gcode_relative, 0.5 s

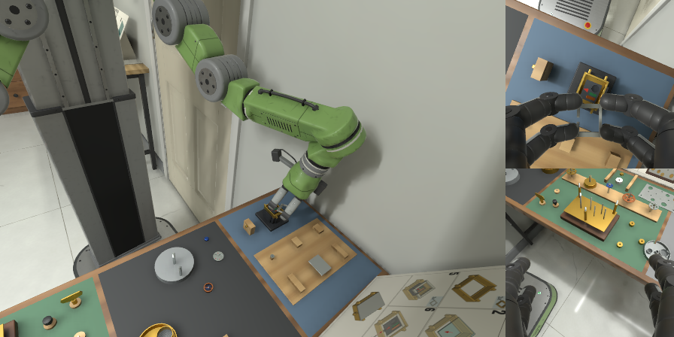R 255 -445 139, 61 28 -74, 46 -89 5, 126, tips 18 -74 147, 18 74 147, -18 74 147, -18 -74 147. L 516 248 63, -26 -7 -96, -28 96 1, 16, tips 18 17 129, 18 -15 129, -18 -19 131, -18 19 131. Base. Camera 769 -153 527, -54 58 -61, 66 74 12

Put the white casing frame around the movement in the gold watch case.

T2 G91 G1 X-26.7 Y-1.7 Z-5.2 A-7.9 B3.5 C-21.2 S15.9
